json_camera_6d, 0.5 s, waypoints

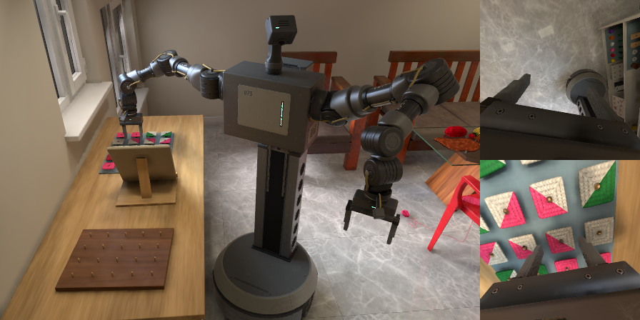R -555 -125 1951, -2 86 51, -100 3 -8, 68. L 365 206 1068, -1 86 51, -88 -25 40, 110. Base. Camera 947, 1 -86 -51
{"right": {"position": [-0.555, -0.125, 1.951], "rotation": [0.087, 0.509, -0.856, -0.996, 0.030, -0.083], "gripper": 0.068}, "left": {"position": [0.365, 0.206, 1.068], "rotation": [-0.466, 0.447, -0.763, -0.885, -0.248, 0.395], "gripper": 0.110}, "base": [0.000, 0.000, 0.000]}

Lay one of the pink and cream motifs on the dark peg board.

{"right": {"position": [-0.556, -0.107, 1.961], "rotation": [0.087, 0.509, -0.856, -0.996, 0.030, -0.083], "gripper": 0.068}, "left": {"position": [0.364, 0.206, 1.068], "rotation": [-0.466, 0.447, -0.764, -0.885, -0.247, 0.395], "gripper": 0.110}, "base": [0.000, 0.000, 0.000]}
